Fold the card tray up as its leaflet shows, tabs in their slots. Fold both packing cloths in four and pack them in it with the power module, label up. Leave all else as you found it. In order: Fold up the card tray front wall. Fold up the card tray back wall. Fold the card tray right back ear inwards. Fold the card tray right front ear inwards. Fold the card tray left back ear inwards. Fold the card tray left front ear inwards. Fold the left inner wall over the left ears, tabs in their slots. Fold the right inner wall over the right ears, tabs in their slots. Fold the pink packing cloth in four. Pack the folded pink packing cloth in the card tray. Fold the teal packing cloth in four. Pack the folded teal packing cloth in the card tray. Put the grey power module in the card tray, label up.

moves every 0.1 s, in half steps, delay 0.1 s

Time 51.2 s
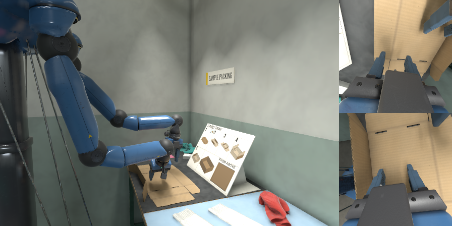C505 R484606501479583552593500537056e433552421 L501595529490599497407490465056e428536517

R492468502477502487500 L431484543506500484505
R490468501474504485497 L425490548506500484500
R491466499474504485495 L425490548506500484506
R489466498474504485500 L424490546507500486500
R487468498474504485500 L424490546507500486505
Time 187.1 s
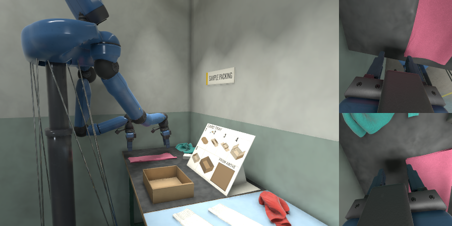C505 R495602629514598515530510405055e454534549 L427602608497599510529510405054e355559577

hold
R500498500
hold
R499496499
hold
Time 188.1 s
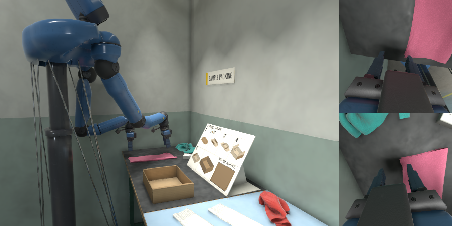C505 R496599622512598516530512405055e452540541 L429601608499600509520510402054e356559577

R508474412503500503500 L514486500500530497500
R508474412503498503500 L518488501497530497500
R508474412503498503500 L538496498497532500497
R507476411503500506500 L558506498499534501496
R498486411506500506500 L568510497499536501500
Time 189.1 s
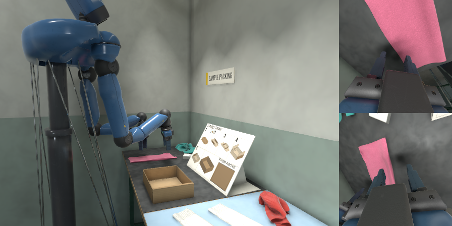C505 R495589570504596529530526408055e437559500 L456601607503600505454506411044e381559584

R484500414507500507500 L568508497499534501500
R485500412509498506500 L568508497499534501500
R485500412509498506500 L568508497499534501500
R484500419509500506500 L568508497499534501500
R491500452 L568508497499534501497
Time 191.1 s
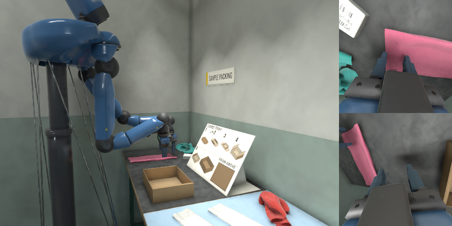C505 R490589542497592538528537412055e422560489 L501607604500600500404500471041e422540591

hold
L500512500
L500526503
L499528504
L497526503
L499518501
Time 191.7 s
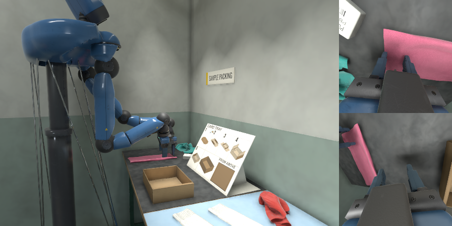C505 R490589542497592538528537412055e423560489 L500612605500600500404500471041e423540591

L500510500
L500506500
L500506500
L500504500500500500497
hold
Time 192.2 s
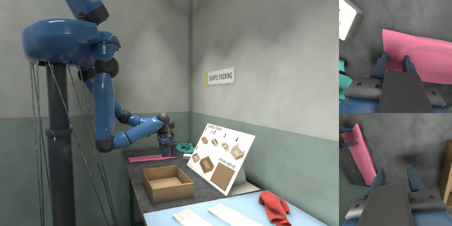C505 R490589542497592538528537412055e423560489 L500614605500600500404500471041e423539591

hold
L499504499500500500496
hold
hold
L497504500499500501497
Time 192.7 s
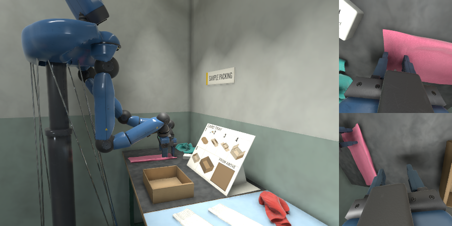C505 R490589542497592538528537412055e423560489 L501614605501600500404501471038e423540591

hold
hold
L499504499501500501496
hold
hold
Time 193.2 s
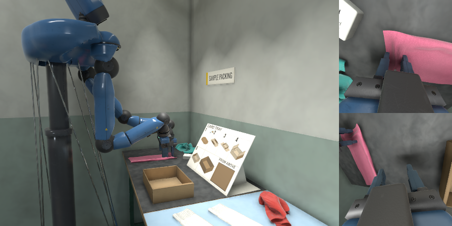C505 R490589542497592538528537412055e423560489 L501614605500600501404500471031e423539591

L497504500499500501495
hold
hold
L497504500500500500496
hold
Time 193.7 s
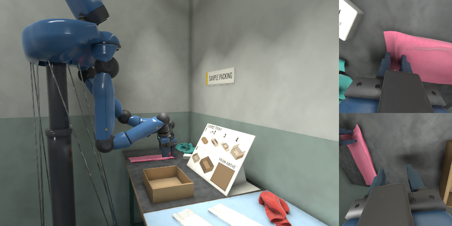C505 R490589542497592538528537412055e423560489 L501614605500600500404501471022e423540591

hold
L497504500499500501495
hold
hold
L499504499501500501495
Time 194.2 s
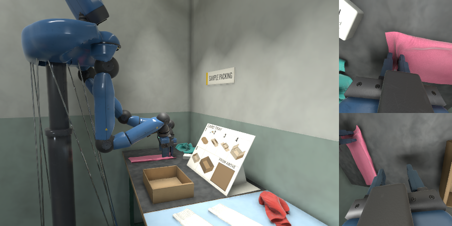C505 R490589542497592538528537412055e423560489 L501614605500600500404500471017e423540591

hold
hold
L497504500499500501497
L497504500499500501497
L497504500500500500497
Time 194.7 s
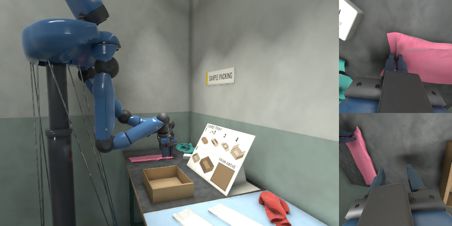C505 R490589542497592538528537412055e423560489 L501614605500600500404500471010e424539591

hold
hold
hold
L499504499499500501505
hold
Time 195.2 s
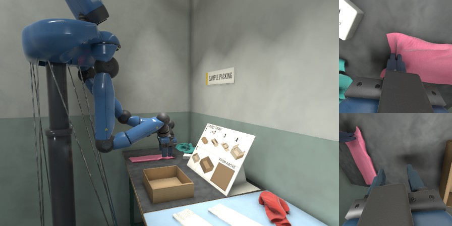C505 R490589542497592538528537412055e423560489 L501614605500600500404500470004e423539591

hold
hold
L497504500500500500497
hold
hold
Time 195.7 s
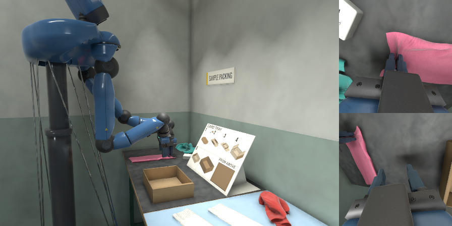C505 R490589542497592538528537412055e423560489 L500614605500600500404500470009e423540591

L499504499501500501505
hold
hold
L500504500499500501497
hold
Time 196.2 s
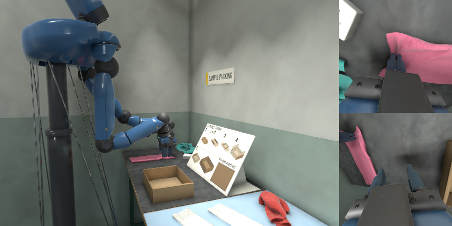C505 R490589542497592538528537412055e423560489 L500614605500600500404500470004e424539591

L499504501500500500500
hold
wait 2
L499504499500500500504
hold
hold
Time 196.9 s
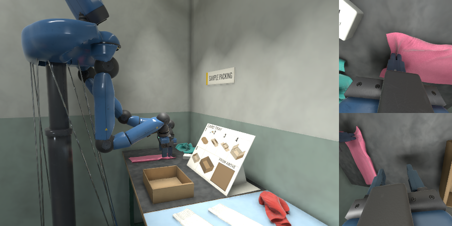C505 R490589542497592538528537412055e423560489 L501614605500600500404500470002e423540591

hold
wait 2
L493486499
L489468497
L487458496
L490460496
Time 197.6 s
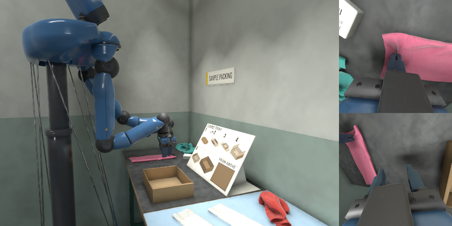C505 R491589542497592538528537412055e423560489 L499610605500600500404500470002e420542590

L492476497
hold
hold
hold
hold
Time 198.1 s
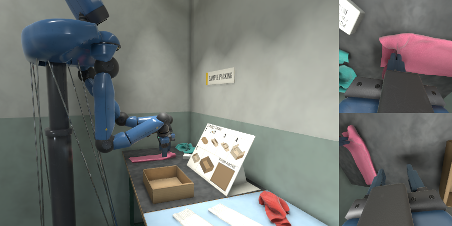C505 R490589542497592538528537412055e423560489 L498605604500600500404500470002e419543590

hold
L504512501
L511524503
L513526504
L510528504
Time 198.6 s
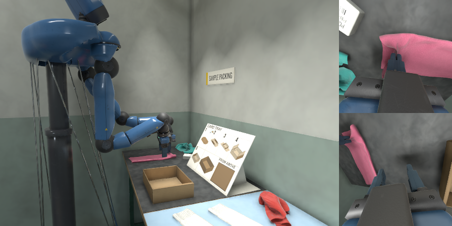C505 R490589542497592538528537412055e423560489 L499608605500600500404500470002e421542590

L506526503
L503522500500500500510
L499514499500500500507
hold
hold
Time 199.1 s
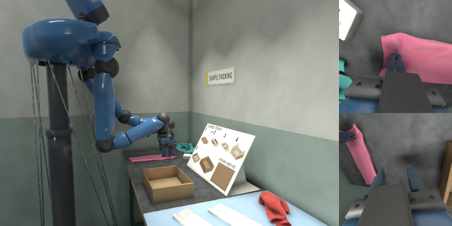C505 R490589542497592538528537412055e423560489 L500614605500600500404500470002e423539591

hold
L500502500
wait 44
L500502500500500500508
hold
hold
hold
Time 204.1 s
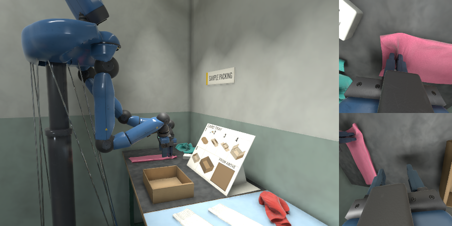C505 R490589542497592538528537412055e423560489 L500614605500600500404500470008e423540591

hold
hold
L500502500500500500509
hold
L499502501500500500508
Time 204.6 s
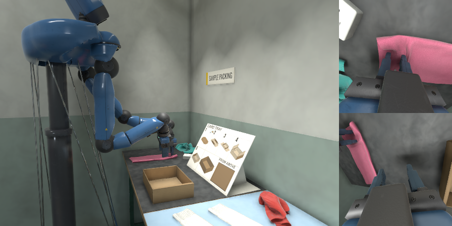C505 R490589542497592538528537412055e423560489 L500614605500600500404500470025e423540591

hold
L499502499500500500509
hold
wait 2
L499500501
L497488511
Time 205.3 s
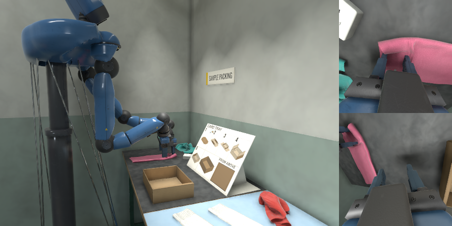C505 R490589542497592538528537412055e423560489 L500614605500600500404501470041e423540591

L496474524499500501504
L496468530
L496470527
L496482516
L499494504
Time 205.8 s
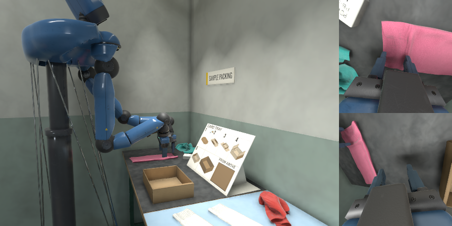C505 R490589542497592538528537412055e423560489 L500608611500600500404500470045e422540593

hold
hold
hold
hold
R507504518497484497500 L500500503
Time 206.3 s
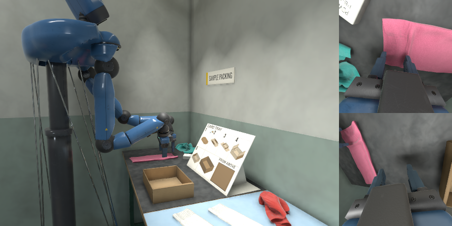C505 R490589542497592538528537412055e423560489 L500608611500600500404500470045e422540594

R514508537494470494497 L500500506
R516510544494466492500 L501500507
R516510544493466490500 L503502506500500503500
R517510542493466490500 L501502504
R516510541494464492496 L501498504
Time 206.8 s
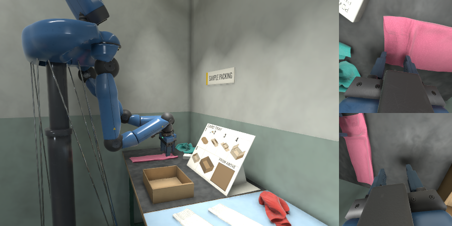C505 R494592552494595531554530421052e431560494 L500608613498600500404498470045e423539594

R516510541493464493500 L500498506499500501500
R517508542491466492500 L500500506499500501497
R517508542493466490500 L500502506
R517510542494466492497 L500502506501500501500
R517510542494466492500 L501500504500500503500
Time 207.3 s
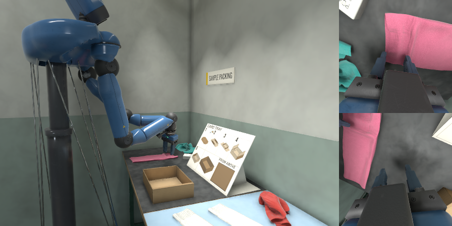C505 R499595564492597522580520443045e442558502 L500608614498600499404498470045e424538595

R516510541493466490500 L501500504
R516510541493466490500 L500498506
R517508542493466493497 L500500506499500501500
R519508541493466493500 L500500506
R519510541493466490500 L500500506
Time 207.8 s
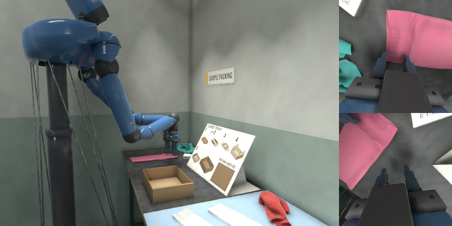C505 R504598577494599512596509474042e451553515 L500608616496600499405496470042e427536597

R519510541493466490500 L500502506500500503500
R519508541494466492500 L501500504
R513514538494468497500 L501498504
R511522534494470500497 L500500506
R511524531494470503497 L500500506499500501500
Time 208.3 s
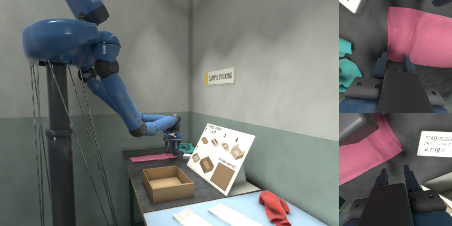C505 R509602588496600504600504506042e458547526 L501608617495600499405495470042e428534598

R510524530494470503500 L500500506499500501497
R511526531494470503500 L501500504
R511524528496472501500 L501500504501500501500
R506512517499482501500
L500500500
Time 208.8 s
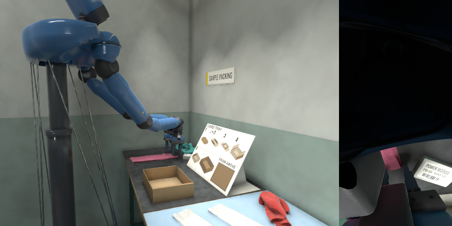C505 R511609595493600498595507529039e464539535 L501609619493600498405493471039e429533598

hold
hold
hold
hold
R497510508 L501512501
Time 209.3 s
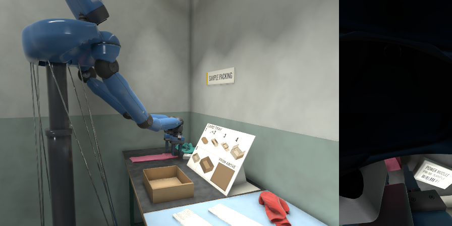C505 R511609595493600498595507530039e465538536 L501609619493600499405493471039e430532598

R496520513 L501522504
R497518508 L501518504
R499510504 L501510501
R500508500 L500508500
R499510499 L499508499
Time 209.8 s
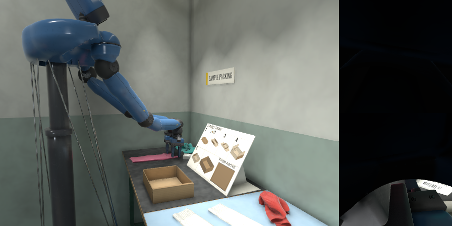C505 R511613597493600498595507530039e465536538 L501613619493600498405493471039e432530599

R499510499 L499508499
R500508500 L501508499
hold
R500502500
hold
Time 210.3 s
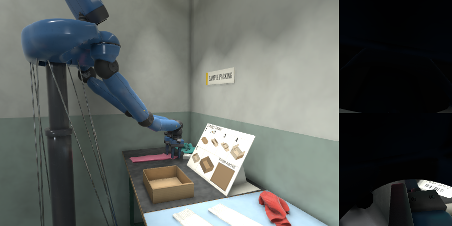C505 R511615597493600498595507530039e466536538 L501614619493600499405493471039e433529600

hold
R501502501499500501500 L500504500497500503500
R500502500499500504497 L500504500497500506497
R500502500499500504500 L499504499
R499502499499500504495 L496504499500500503495
R496504499
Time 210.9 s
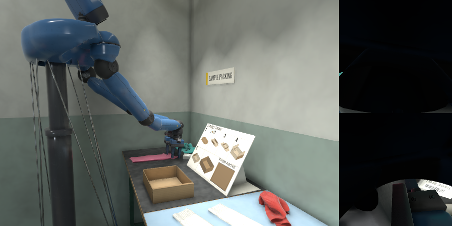C505 R511614597491600497595509530036e467534539 L501614619491600498405491471039e435526600

R494504497499500501495 L492504497499500504495
R493504496
R492502497499500504495 L490504496499500504495
R490502496 L487504496
R492502497499500504497 L487504496499500504497
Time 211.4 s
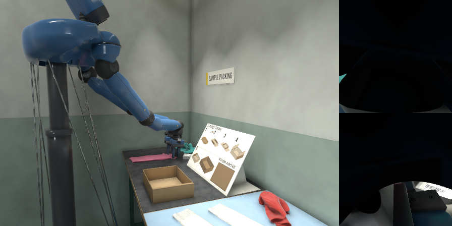C505 R510614597490599497595511530025e467535539 L501614619490599497405490470025e435526600

hold
hold
hold
R496500499500500500507 L493502499500500503507
R496498499500500500515 L493500499500500503514
